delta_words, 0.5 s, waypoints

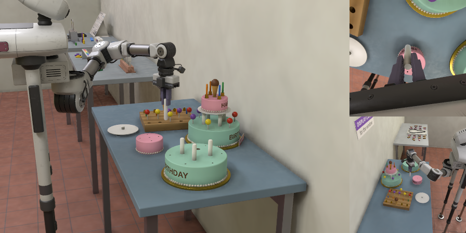R -38 519 1823, -1 100 0, 78 0 -63, 15. Base. Camera 709, 0 30 95, 100 0 0

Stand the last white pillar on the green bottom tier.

R right 84 up 7 near 180 tipaway 0 close 6 B500500500
